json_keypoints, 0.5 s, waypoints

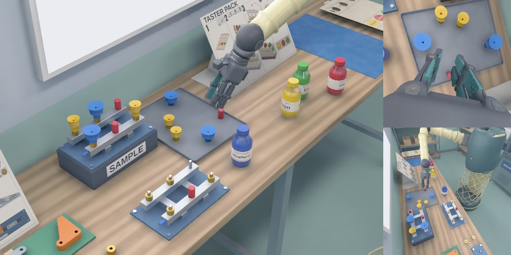R 819 -86 907, 35 28 -89, 62 -78 0, 31. Camera 268 1372 1996, 32 -72 -61, -92 -40 0
{"arm": {"points": [776.9, -119.4, 1014.3, 802.7, -65.9, 907.1, 834.4, -105.4, 906.9]}}

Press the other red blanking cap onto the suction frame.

{"arm": {"points": [782.5, -147.1, 981.8, 808.3, -93.9, 874.4, 840.0, -133.5, 874.3]}}
